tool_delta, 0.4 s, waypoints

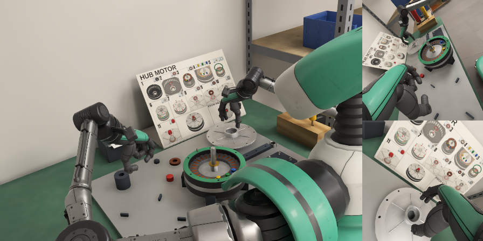R 126 652 1207, 0 100 0, -54 0 84, 63, tips 15 8 125, 23 86 126, 6 86 125, -10 40 66, -21 39 60. L -158 551 803, 1 100 0, -62 0 -79, 16, tips 17 -25 106, 17 -69 108, 6 -44 74, -10 -40 66, -21 -39 60. Base. Camera 742, -4 46 88, 100 9 0

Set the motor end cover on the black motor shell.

R498502545500499500501t500500500i500500500m500500500r500500500l500500499 L499501500500500500499t500500500i500500500m500500500r500500500l500500500 B500500500
